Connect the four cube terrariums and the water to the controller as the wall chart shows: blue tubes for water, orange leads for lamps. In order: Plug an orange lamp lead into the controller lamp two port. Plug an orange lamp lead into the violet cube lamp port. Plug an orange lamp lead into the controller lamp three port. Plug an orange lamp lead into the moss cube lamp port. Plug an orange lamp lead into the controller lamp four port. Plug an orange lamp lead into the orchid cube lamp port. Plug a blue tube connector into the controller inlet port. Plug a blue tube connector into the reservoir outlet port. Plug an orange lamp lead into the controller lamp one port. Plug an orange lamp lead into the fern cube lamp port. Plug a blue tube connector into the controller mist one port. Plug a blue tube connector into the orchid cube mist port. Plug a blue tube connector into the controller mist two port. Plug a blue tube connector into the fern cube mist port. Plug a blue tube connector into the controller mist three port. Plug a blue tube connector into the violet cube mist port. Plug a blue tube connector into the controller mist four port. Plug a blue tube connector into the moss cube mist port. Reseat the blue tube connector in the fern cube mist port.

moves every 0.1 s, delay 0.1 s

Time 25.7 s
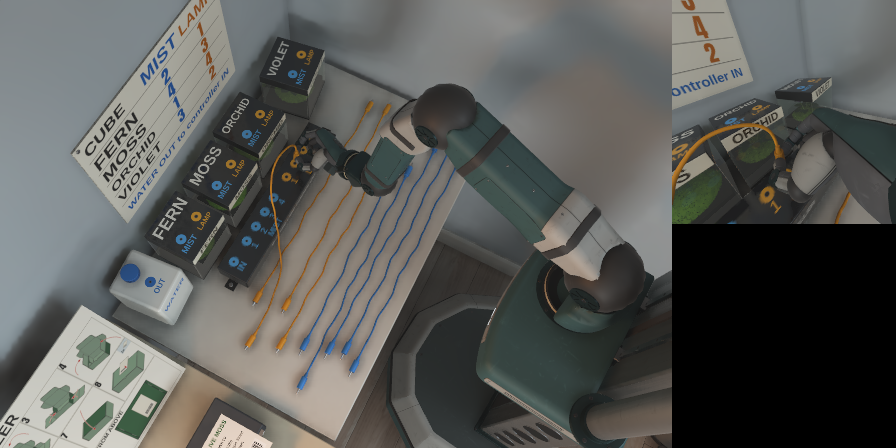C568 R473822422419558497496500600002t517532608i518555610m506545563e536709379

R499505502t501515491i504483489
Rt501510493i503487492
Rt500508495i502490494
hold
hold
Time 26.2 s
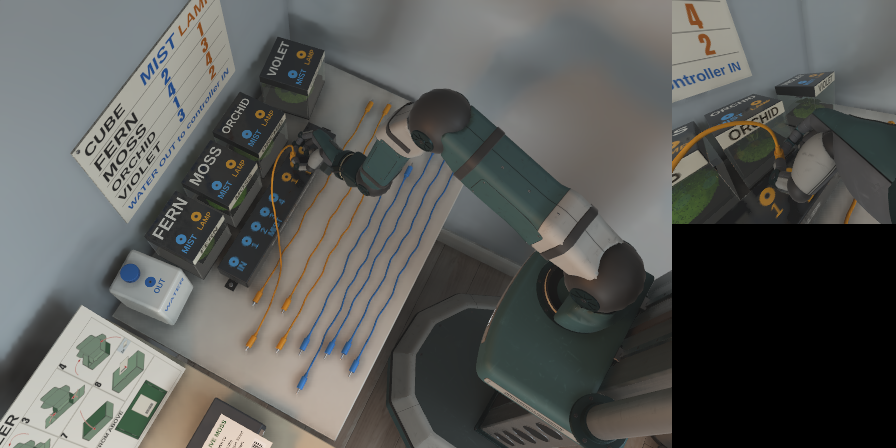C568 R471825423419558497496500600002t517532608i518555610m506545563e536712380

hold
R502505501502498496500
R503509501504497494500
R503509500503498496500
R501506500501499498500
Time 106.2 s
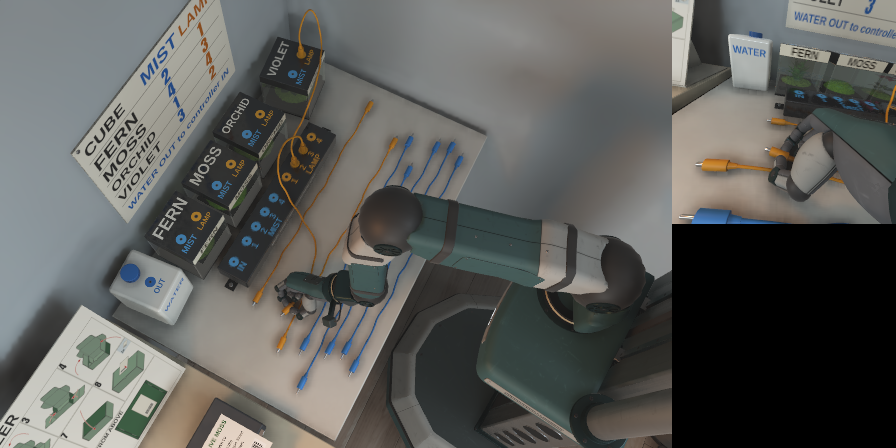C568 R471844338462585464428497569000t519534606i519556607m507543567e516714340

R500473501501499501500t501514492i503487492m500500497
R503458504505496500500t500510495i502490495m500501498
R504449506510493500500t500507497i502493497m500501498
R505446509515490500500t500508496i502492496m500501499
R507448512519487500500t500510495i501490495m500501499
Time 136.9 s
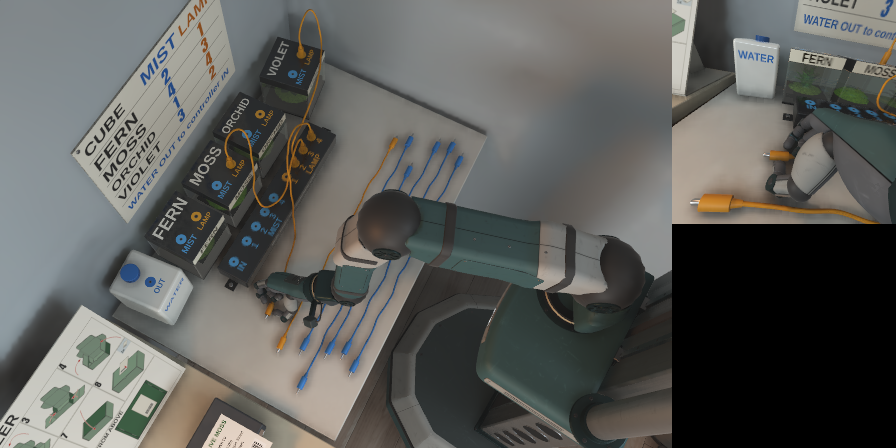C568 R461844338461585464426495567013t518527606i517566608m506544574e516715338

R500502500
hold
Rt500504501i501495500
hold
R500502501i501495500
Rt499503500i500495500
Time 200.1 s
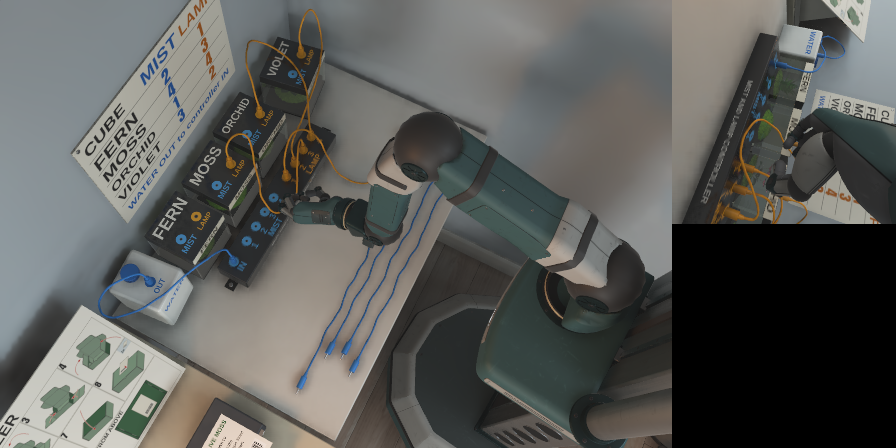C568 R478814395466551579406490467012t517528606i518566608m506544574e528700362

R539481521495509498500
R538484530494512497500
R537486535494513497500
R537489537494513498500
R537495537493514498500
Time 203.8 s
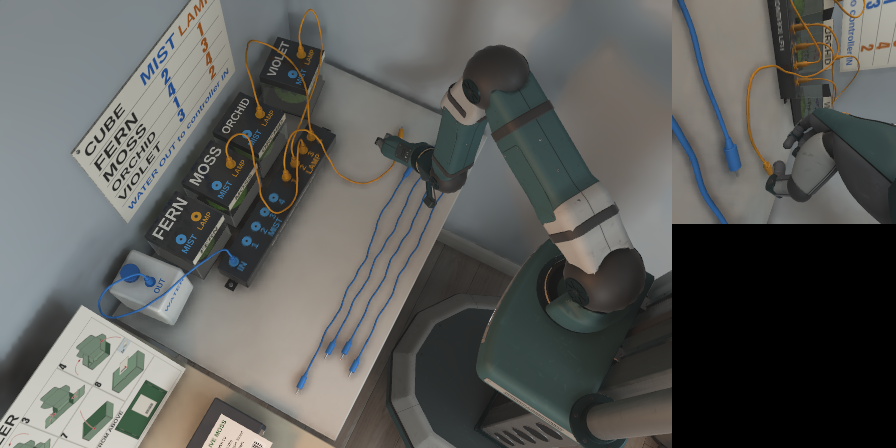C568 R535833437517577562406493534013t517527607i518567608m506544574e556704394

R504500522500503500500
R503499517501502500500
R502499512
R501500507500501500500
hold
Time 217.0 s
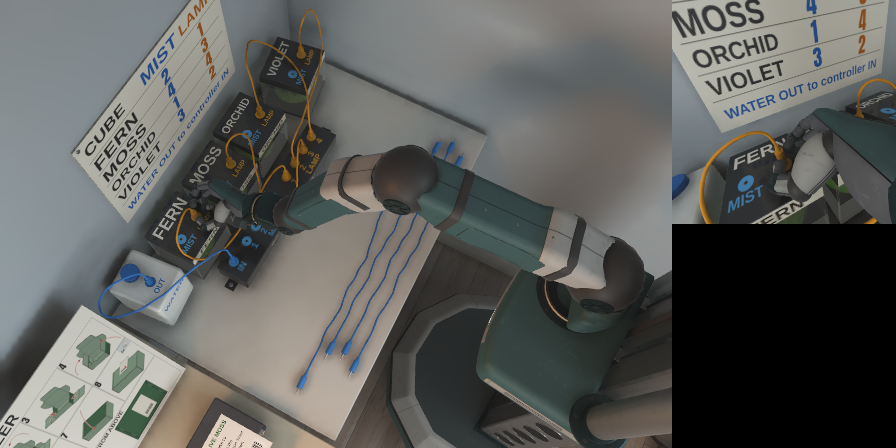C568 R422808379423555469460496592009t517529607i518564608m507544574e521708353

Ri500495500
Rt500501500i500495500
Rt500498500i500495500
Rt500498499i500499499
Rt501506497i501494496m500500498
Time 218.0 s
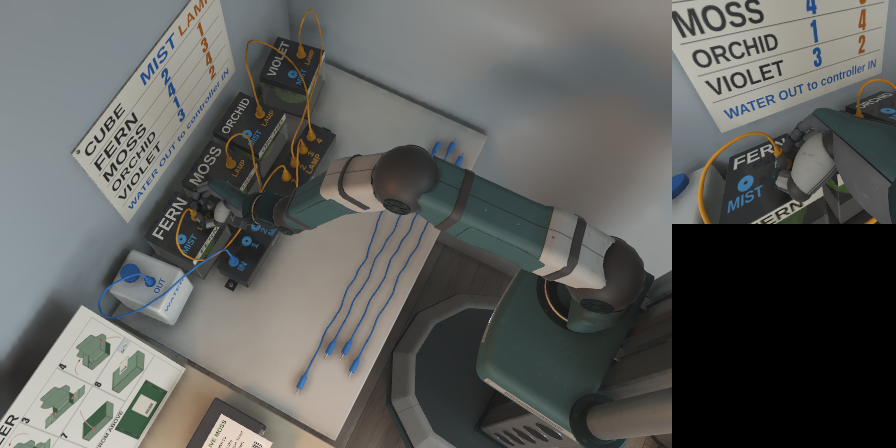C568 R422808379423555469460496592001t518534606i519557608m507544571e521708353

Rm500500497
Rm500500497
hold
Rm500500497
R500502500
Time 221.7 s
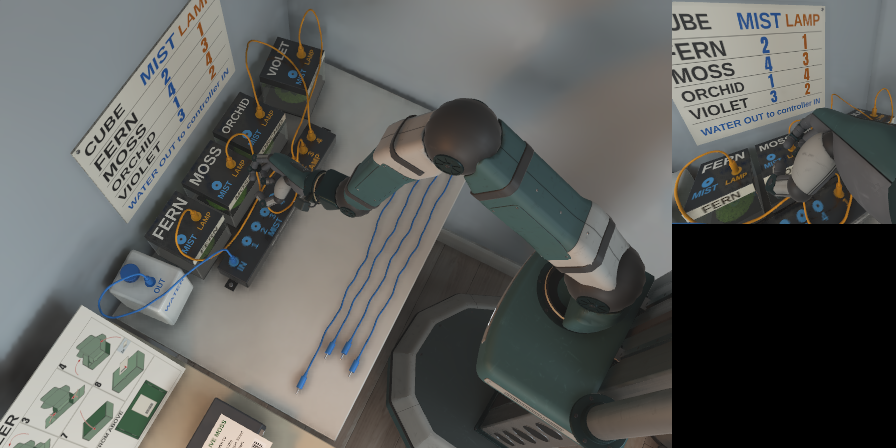C568 R457790387426564481464486592013t517527606i518566608m506543574e536682356

R542507512519494485500
R542508512519494485500
R543508512519494485500
R543508513519494484500
R542508513518493483500
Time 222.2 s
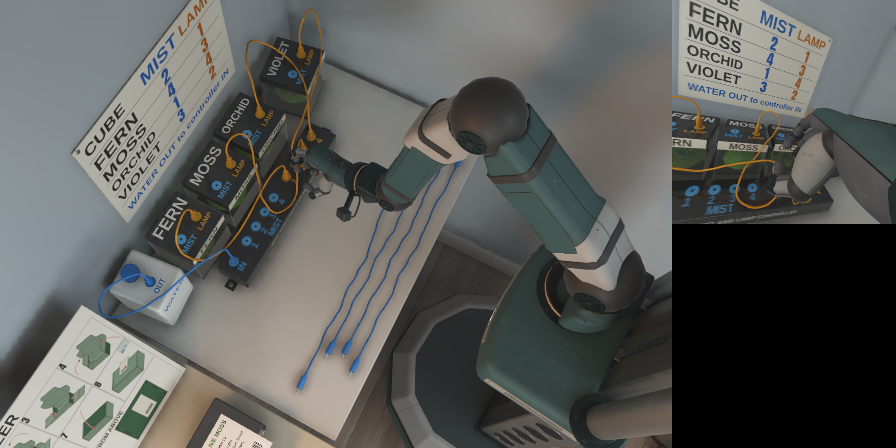C568 R480794394446584501448466579013t517527606i518566608m506543574e544676361

R542509513517493483500
R542512514517494483500
R541514516517493482500
R539517518516493481500
R539520518515493481500
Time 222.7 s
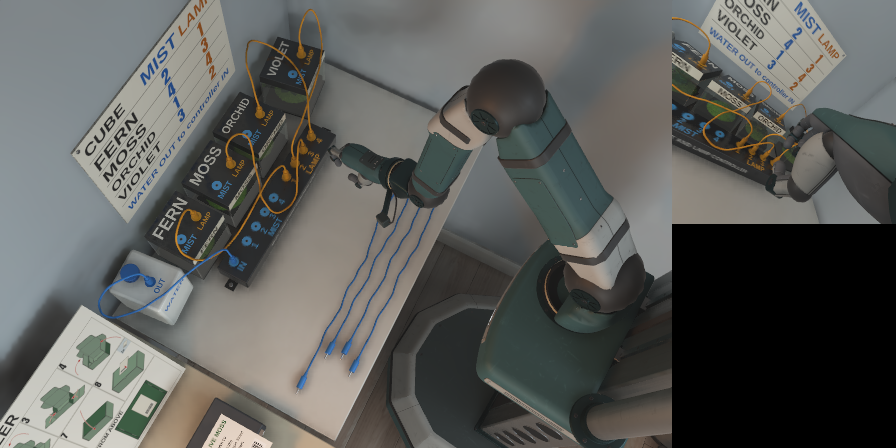C568 R503801403473593526428463559013t517527606i518566608m506543574e549675367

R539522518515493481500
R539522519514493481500
R539522520514493480500
R539523520513493480500
R539525520512493479500
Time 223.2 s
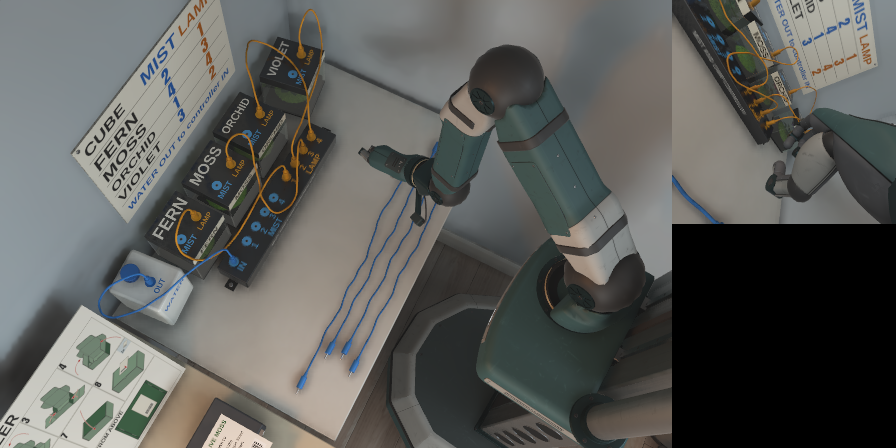C568 R524812414499587549411477540013t517527606i518566608m506543574e552682377

R537527519511493480500
R529532515508494485500
R520536510505497490500
R511531505503498495500
R504522501
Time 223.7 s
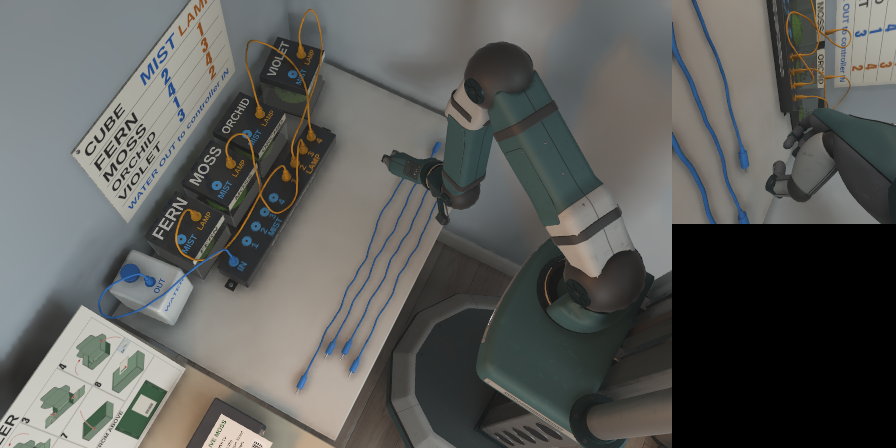C568 R539828422516577562404497528013t517527606i518566608m506543574e555696390

R501512500
R500506500
hold
hold
hold
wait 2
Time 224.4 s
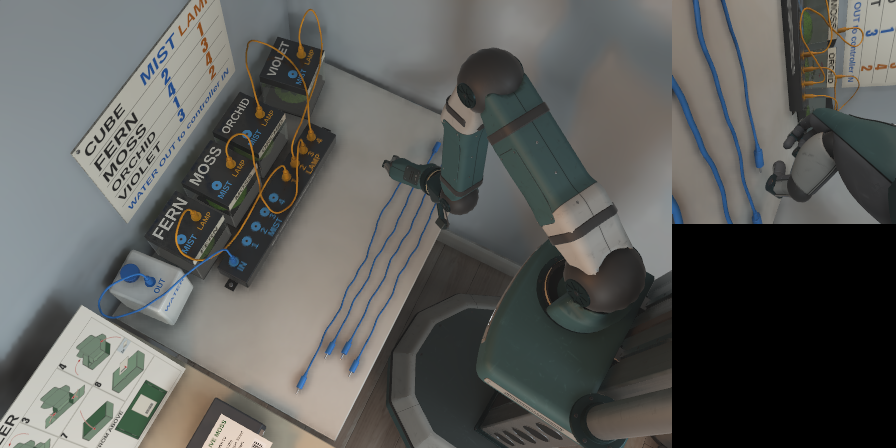C568 R539833422516576563404497528013t517527606i518566608m506543574e553703393

R501504502500501500500
R503509504
R503514505499502500500
R503517504
R502517503
R501515501
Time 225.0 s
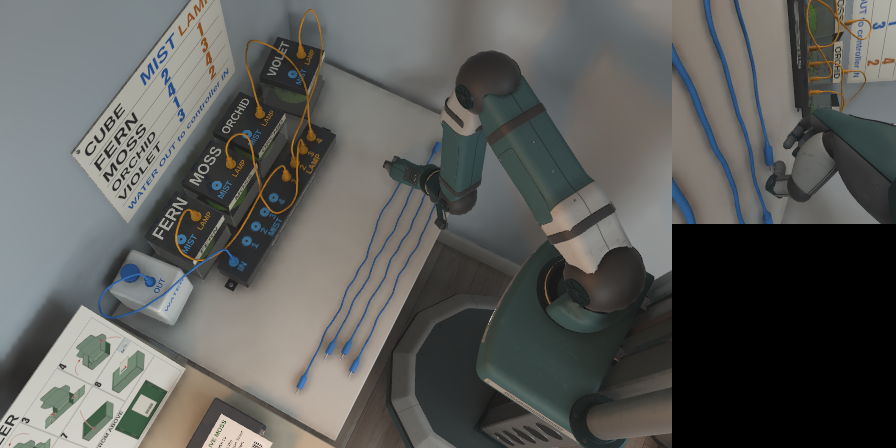C568 R540838424517577562405497530013t517527606i518566608m506543574e554708395

R500510500
R500506500500500501500
R499504500
R500502500500500500500
hold
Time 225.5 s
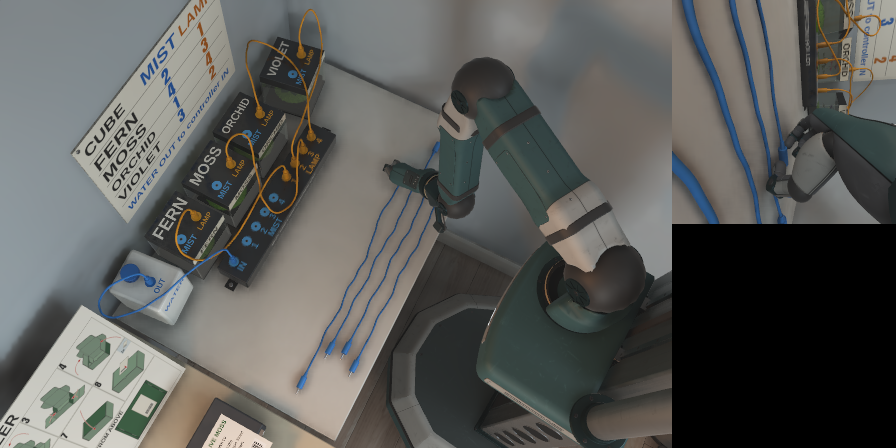C568 R540843424517577562405497530012t517527606i518566608m506543574e553713396

hold
Rt501500501
hold
hold
Rt501504501i500495501
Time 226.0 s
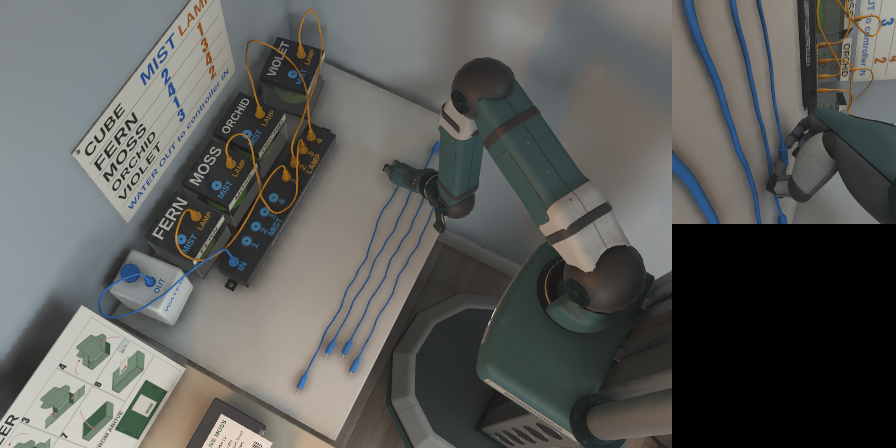C568 R540843424517577562405497530012t517528606i518566608m506543574e553713396

Ri500495500
Rt501504500
Rt501503500i501495500
Ri501495500
Rt501501500i501495500
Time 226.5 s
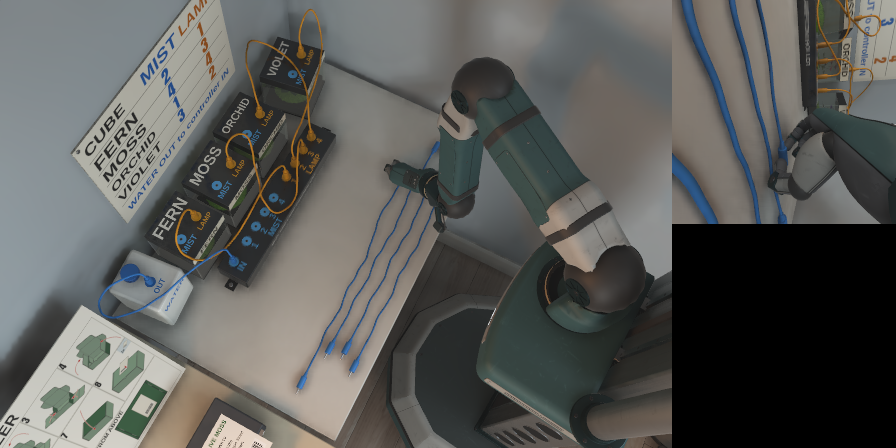C568 R540843424517577562405497530006t517531606i518562608m507543574e553713396

Rt501497500i501495500
Ri500495500
Rt501504498i501496498
Rt501511496i501492495m500500497
Rt502517493i503488492
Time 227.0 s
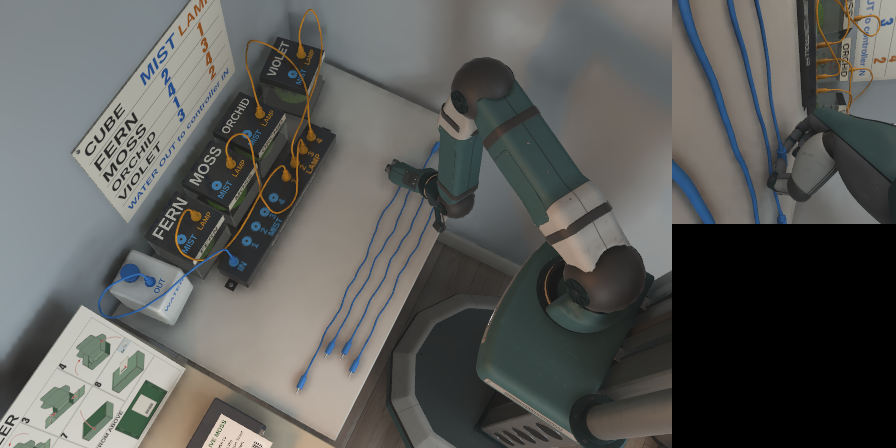C568 R540843424517577562405497530004t517531606i519557608m507543574e553713396

Rt502516493i503487493m500500497
Ri503486492m500500497
Rm500500497
Rt503515492m500500497
Rm500500497
hold
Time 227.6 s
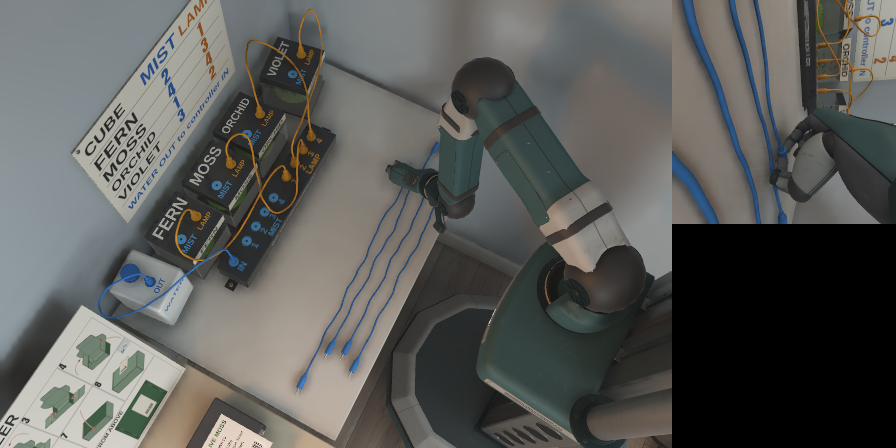C568 R540843424517577562405497530002t517534606i518557608m507544568e553713396

R499497500m500500497
R499485500
R497471498499501502500t502515492i503487492m500500497
R493459493497502505500t501511494i502491495m500501498
R486456487495504509500t500507496i501494497m500501498
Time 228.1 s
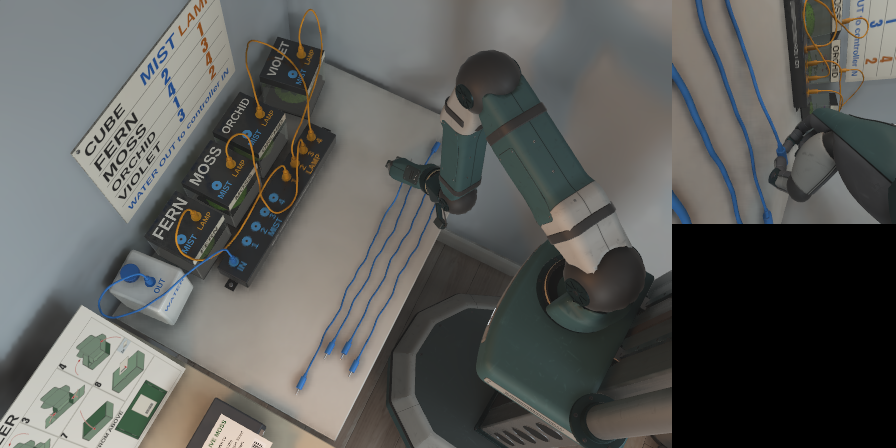C568 R539835423516578561405495531002t518533607i518557608m507544564e554707394

R478459482493506514500t500508495i501493496m500501499
R473463477490507517500t501510494i502491495
R470467474489507518500t501512493i502490494
R468472472488506519500t501513492i502488493
R466478470487506518500t501515492i502487492
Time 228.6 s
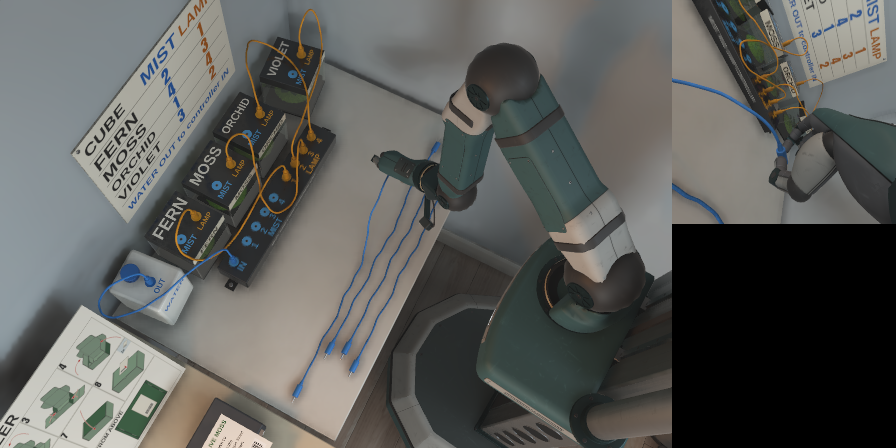C568 R526815411499589546413477543002t518534607i519557608m507545563e552686382

R465483468486505518500t501515491i501486491
R464488467486504518500t502515492i498486491
R463492466485503517500t504515492i501485490
R463493465484503516500
R463493465483503516500
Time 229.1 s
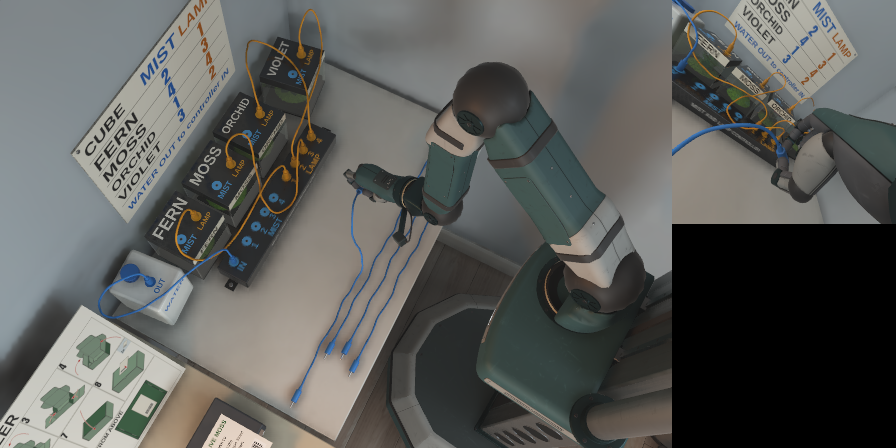C568 R507808394473594522427465558002t516534607i518557609m507545563e546680369

R463493465482503515500
R462494466482503514500
R461495468481504514500
R460499473481505514500
R458505482481506513500
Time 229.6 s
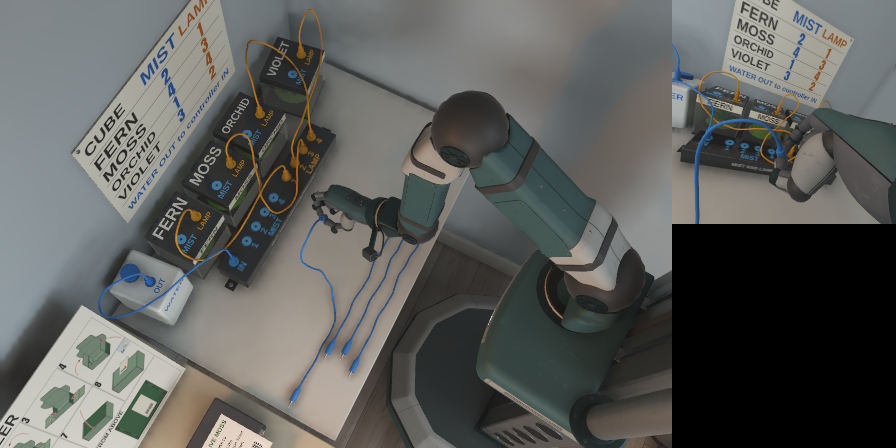C568 R487804375450586494440470574002t518534607i518557608m507545563e538680358

R456511490480507512500
R455515497480509512500
R455518502481509511500
R455521504482509510500
R458524506484507509500
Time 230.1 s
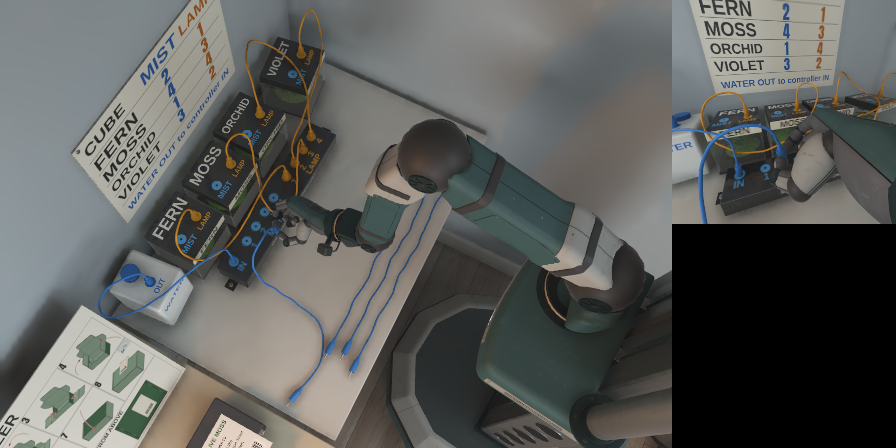C568 R463811371432568474456489589002t518534607i518557608m507545563e528692355

R464527507489505506500t502517490
R473526508494503503500
R482521507
R490514506499501501500
R496508504
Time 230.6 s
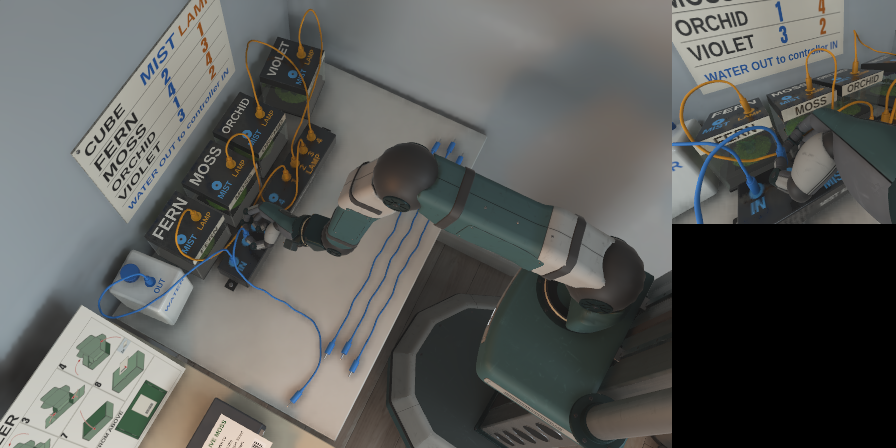C568 R447823373425559469462500592002t518534607i518557608m507545563e521709355

R499504503t502514492i503487492
Rt501510495i502491495m500501499
Rt501509496i502492496
hold
hold
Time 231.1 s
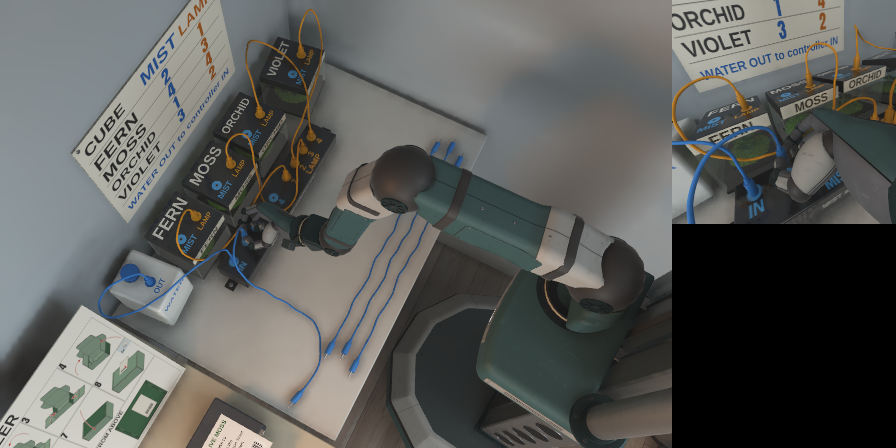C568 R446824374425558469463500593003t518534607i519557608m507546562e521712355

R500500500
hold
hold
R501505500503499499500
R501509500505498498500
R501509500
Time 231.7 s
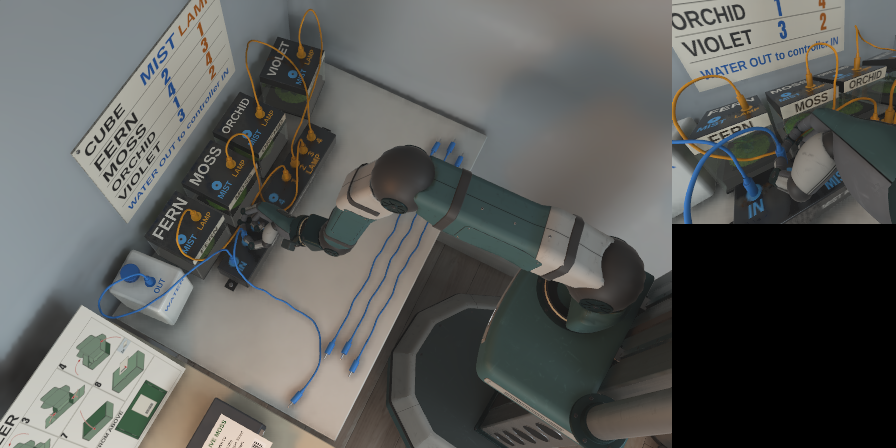C568 R446825374425559470462499592002t518534607i520557608m507546562e521712355

R501506500
R500504500500500500500
R500504500
R500504500
R501504500
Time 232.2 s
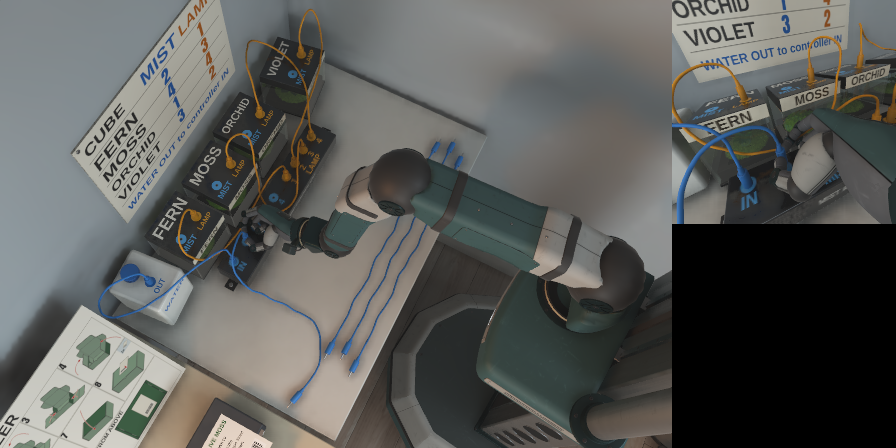C568 R446828374426561470460497592002t518534607i520557608m507546562e520715356

Rt501510495i501490495m500499501
R500503500t501512494i501489494
Rt501513493i501488493
Rt501515492i502486492
Rt501516490i502485490
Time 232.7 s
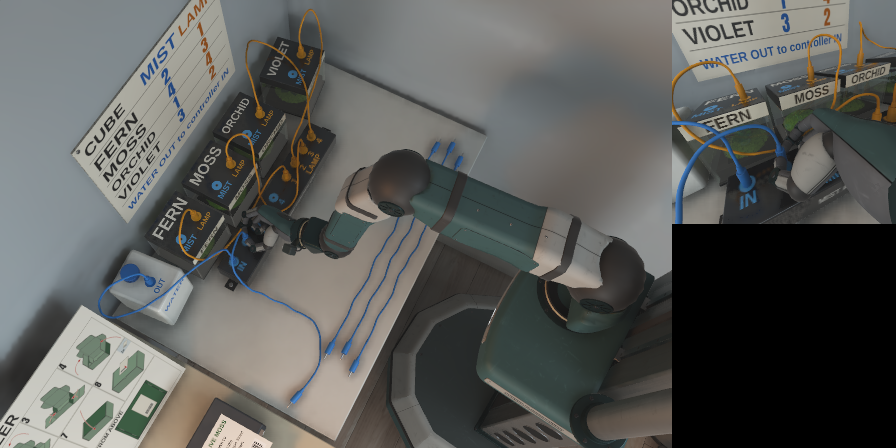C568 R446829374426561470460497592002t518534607i519557608m507545563e520716356

Rt501517490i502484490
hold
hold
R500504500t502518489i503483489
R501507500t502519488i503482488
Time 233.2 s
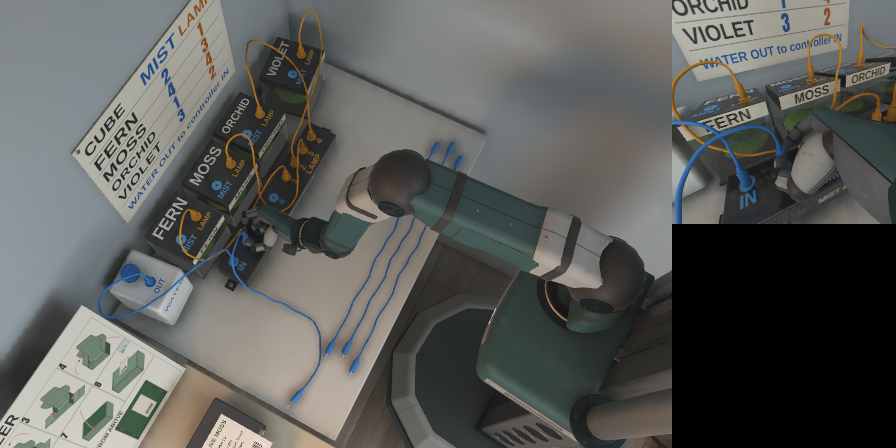C568 R447829374426561470460497592002t518534607i519557608m507545563e520716356

R501508499t502520488
R501508499
R501509499
R501510499
R501510499
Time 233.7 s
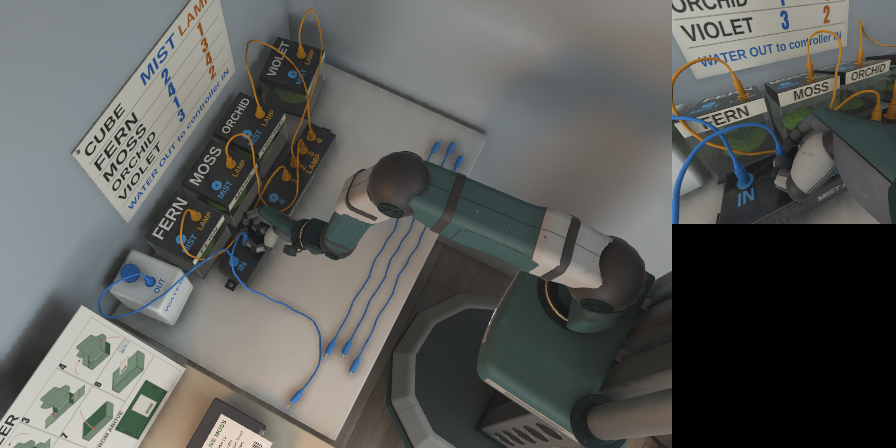C568 R447831374426560471460496592002t520534607i519557608m507545563e520718356

R501510499
R501508499
R501508499
hold
hold
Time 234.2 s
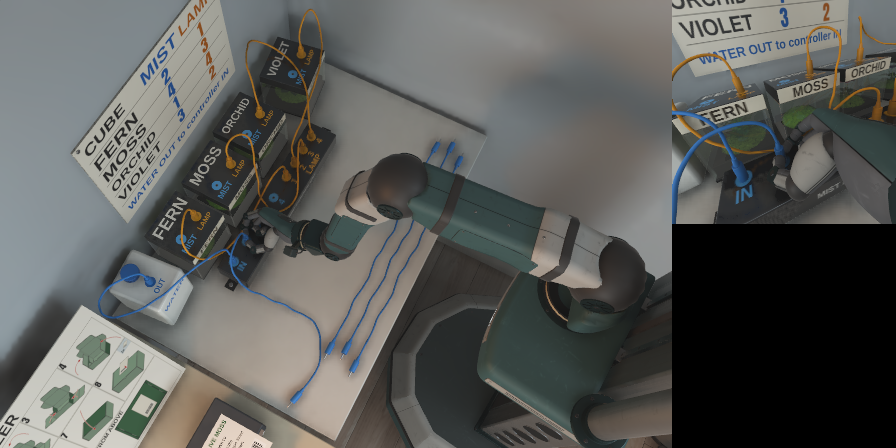C568 R447832374426560471460496592002t521534607i519557608m507545563e520719356

hold
R501501498t499517490i503484490m500500501
R501496498t498508496i501494495m500499505
R500495499t497496499i499506499m500498508
R500495499t497492500i498511499m500500506
Rt498491501i498512500m500500504
Rt499493501i499507500m499500505
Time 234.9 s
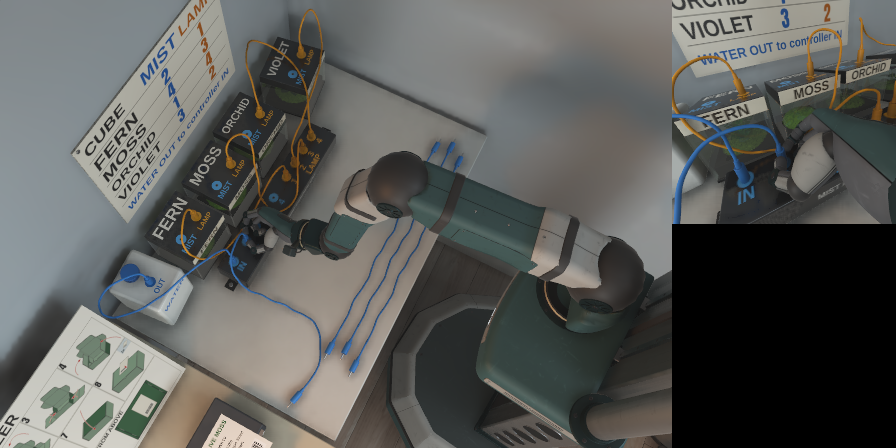C568 R447831374426561470460497592006t518532606i518562607m507543570e520717356

Rt500497499i500502500
Rt500500499m500500503
hold
hold
R511492504500501500500t500501500i500499500
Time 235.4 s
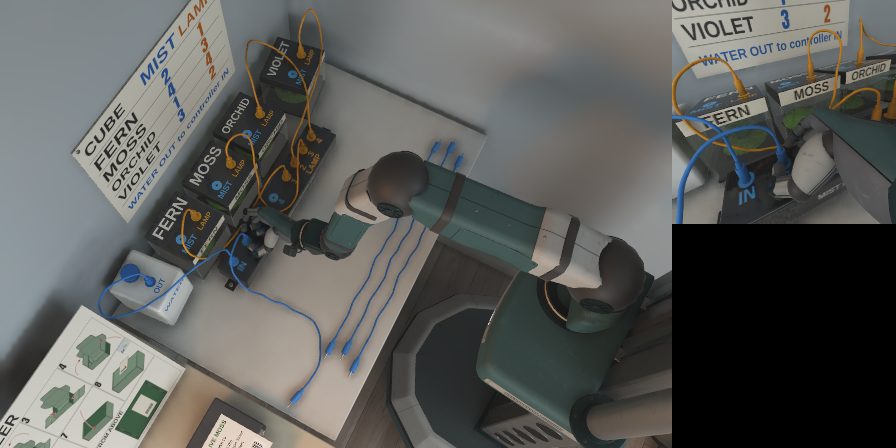C568 R447831373426561470460497592015t517526606i517568608m506543574e520717356

R522482508500503500500t500504499i500496499m500500498
R533473511500504500500t500502500i500498500m500500499
R539469511500505500500t501504499i501496499m500500498
R542467506500505500500t500499501i500501501m500500501
R540468497
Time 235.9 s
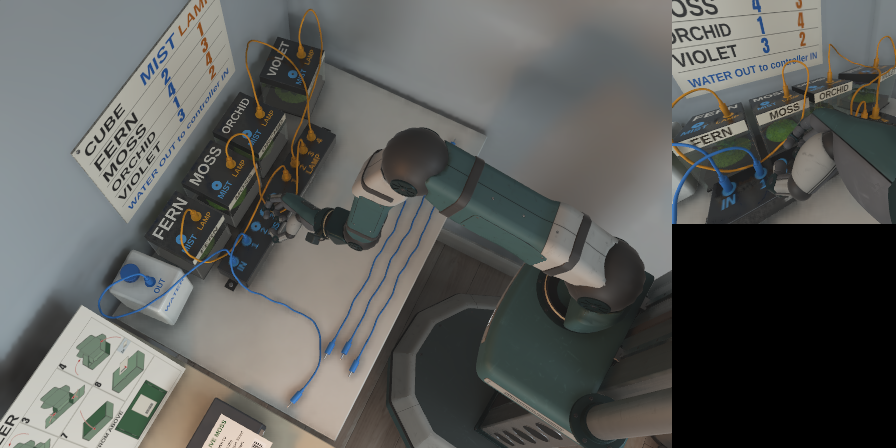C568 R461819379425561475467497594010t517529606i518565607m506543573e524705359

R532473478501498498500
R522478461502492496500t500499500
R512483450503488494500
R507486446503486494500
R505488444503485494500
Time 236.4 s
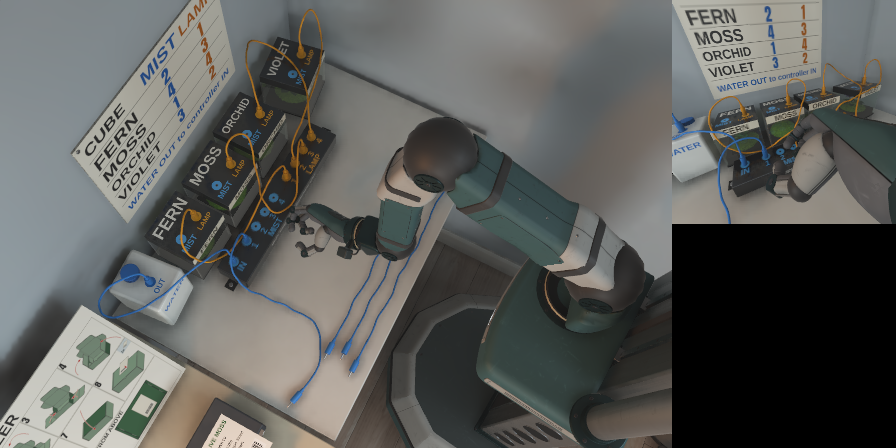C568 R475807363431566471457496590013t517527607i518567608m506543574e530689353

R505491443504484494500
R505497442504484494500
R505503442504483494500
R504511443504483494500
R504517445504483495500
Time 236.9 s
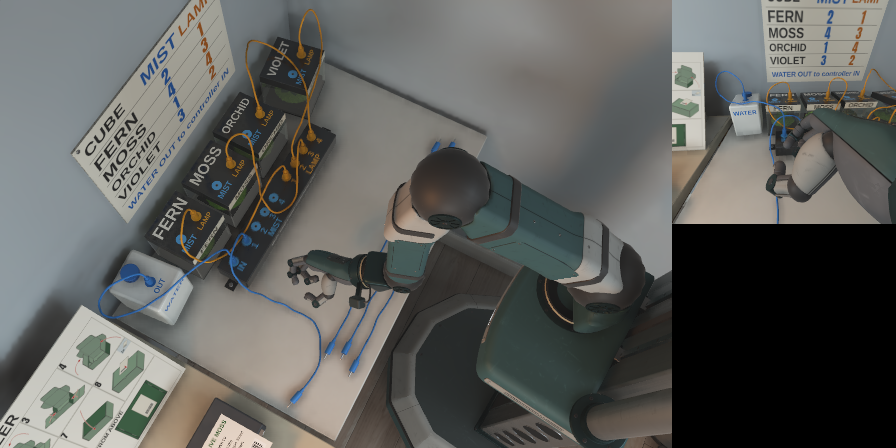C568 R480805334449575459433495574013t517527607i518567608m506543574e531681337

R504522446504483495500
R504524447504483495500
R505527448504484496500
R505529452504485496500
R504533462504488497500
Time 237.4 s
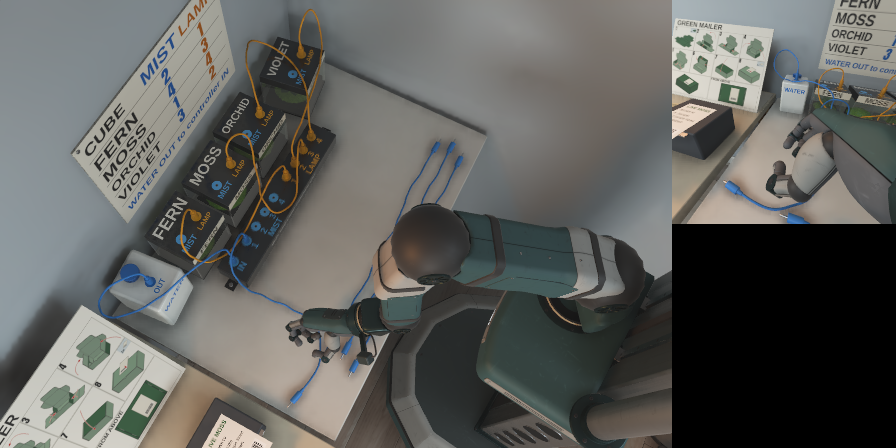C568 R483818308468583454414496551013t517527607i518567608m506543574e525688321

R502535474502491498500
R501531486
R501523494
R501513498
R500506500
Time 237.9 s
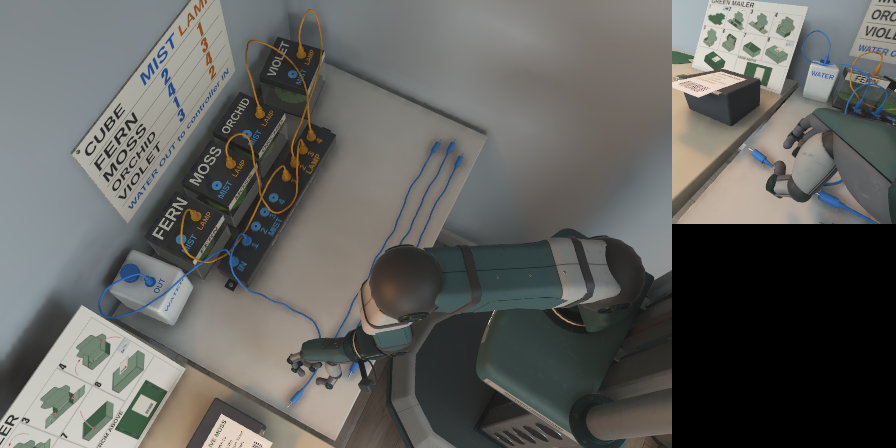C568 R485833298475585453409497542013t517527607i518567608m506543574e519702313

hold
hold
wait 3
R497502497501499500500
R494504493501498500500
R490506489500497500500
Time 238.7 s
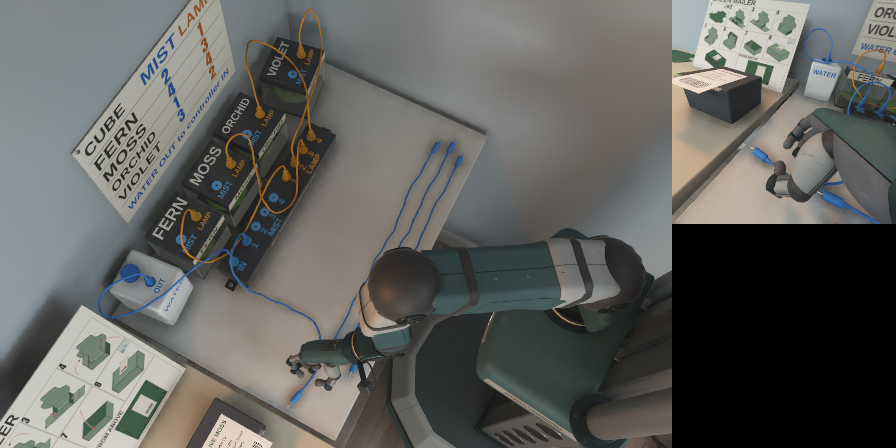C568 R484834297476585453409496541013t517527607i518567608m506543574e519704312

R488507487500497500500
R489510488
R491513490500498500500
R494515494
R497514497
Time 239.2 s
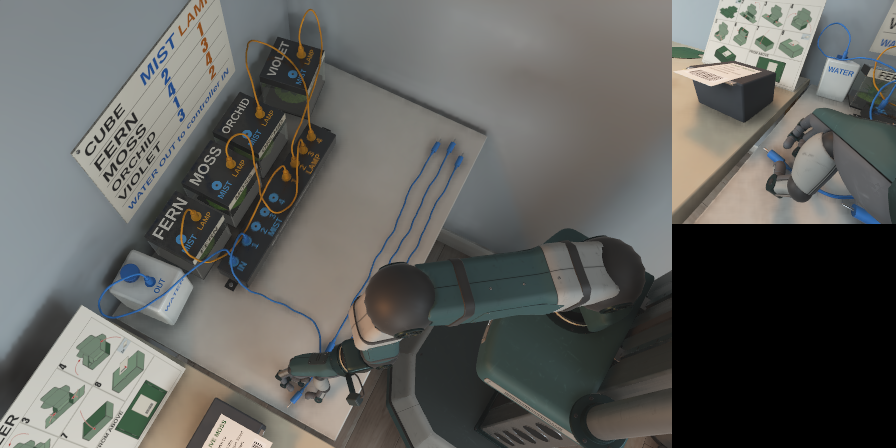C568 R479840291478585452407496537013t517527607i518567608m506543574e518709309

R500511499
R500507500500500501500
hold
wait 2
Rt500505501i500495500
hold
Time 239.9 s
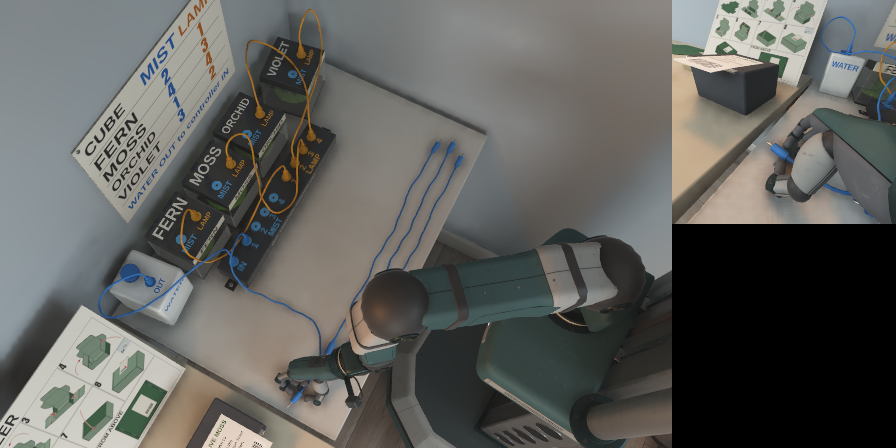C568 R478844291477585452407496537012t518527606i518567608m506543574e517714308

Rt500504500i501495499
Ri501495500
Rt499501500i501495500
Rt499498500i500495500
Rt499497500i500495500
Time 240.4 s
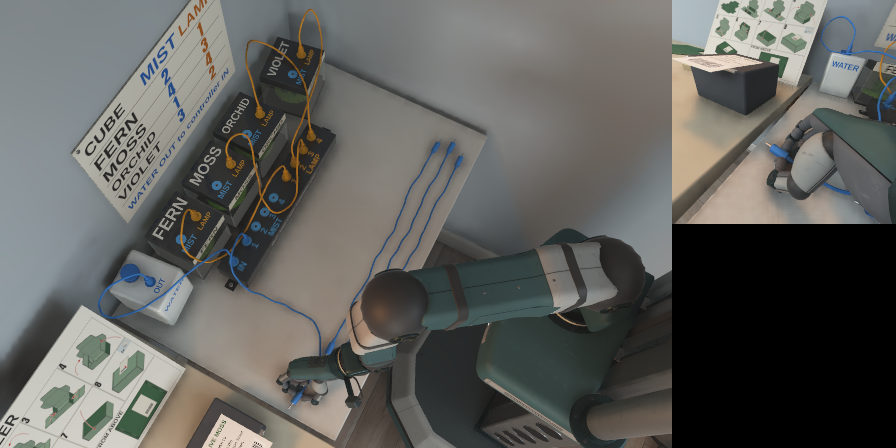C568 R478844291477585452407496537004t518532606i518559608m506543574e517714308

Rt500504498i501495497m500500499
Rt501511495i502492494m500500497
Rt501514494i502491493
Rt500508497i501494496m500500497
Rt501505498i501494497m500500497
